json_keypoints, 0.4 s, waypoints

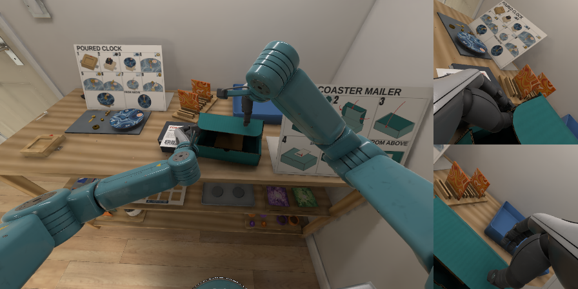R 564 -159 189, 10 -1 -100, 96 -25 10, 48, tips 15 15 124, 21 78 125, 4 79 125. L 621 -9 110, 73 -63 -25, -60 -77 19, 1, tips 15 -37 125, 21 -51 126, 4 -54 125. Base. Camera 179 -11 484, 68 -10 -73, -14 -99 0
{"right": {"points": [552.2, -157.7, 308.4, 530.9, -150.8, 185.7, 596.4, -167.9, 192.2], "thumb": [15.0, 15.4, 124.2], "index": [21.2, 78.4, 125.3], "middle": [4.1, 78.6, 125.1]}, "left": {"points": [533.0, 66.7, 140.1, 614.7, -17.3, 112.1, 627.2, -1.2, 108.1], "thumb": [15.3, -36.6, 124.5], "index": [21.3, -50.7, 125.7], "middle": [4.1, -54.1, 125.2]}, "base": [0.0, 0.0, 0.000]}

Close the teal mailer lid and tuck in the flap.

{"right": {"points": [565.2, -144.7, 295.2, 537.7, -129.4, 174.5, 602.6, -151.0, 176.4], "thumb": [15.2, 15.1, 124.2], "index": [21.2, 78.7, 125.3], "middle": [4.1, 79.0, 125.3]}, "left": {"points": [533.2, 66.0, 138.8, 614.3, -18.2, 110.0, 626.5, -2.7, 106.1], "thumb": [16.3, -46.6, 121.5], "index": [20.3, -46.7, 123.7], "middle": [4.3, -50.0, 123.2]}, "base": [0.0, 0.1, 0.000]}
